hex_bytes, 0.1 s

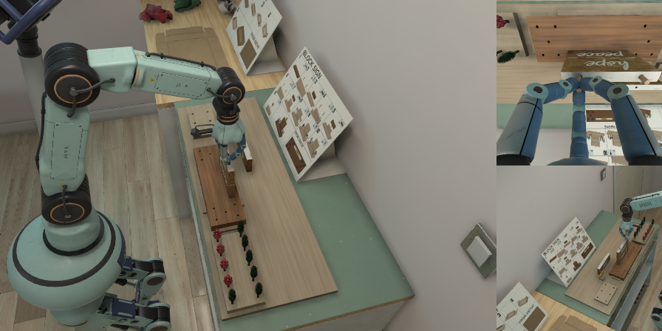R -39 827 776, 0 100 0, 27 0 96, 3, tips 0 -10 146, 8 4 146, -8 4 146. Base. Camera 1033, 2 74 67, 100 -2 0

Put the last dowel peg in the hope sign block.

800802817800800800FFF800800800800800800800800800800800800
